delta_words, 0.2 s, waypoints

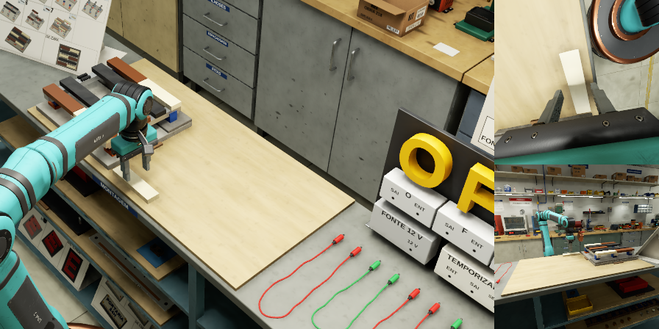R -224 1188 1308, 0 100 0, -72 0 -70, 52. Camera 2119, 3 66 75, 100 -5 0

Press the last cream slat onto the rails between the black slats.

R down 4
